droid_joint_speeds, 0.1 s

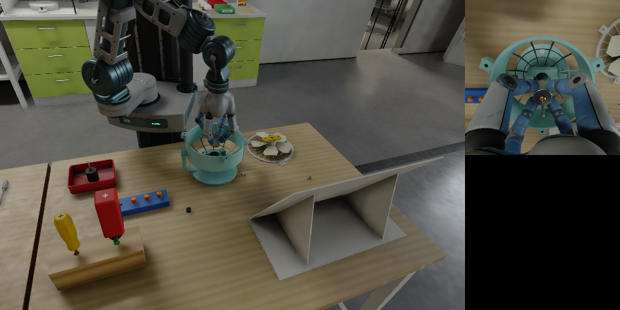R joints 8 -83 14 107 0 59 6, 313 329 145, 0 0 -100, 34 94 0, 26, tips 0 -22 156, 22 0 155, 0 23 157, -23 0 156. Torso joints 566. Base. Camera 1036 395 654, -78 -1 -62, -7 99 8

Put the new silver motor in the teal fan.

[0.02, -0.02, 0.14, 0.13, 0.00, -0.27, 0.00, 0.93, 0.000, 0.000, 0.000, 0.000, 0.000, 0.000, 0.000, 0.000, 0.000, 0.000, 0.000, 0.000, 0.000, 0.000, 0.000, 0.00]
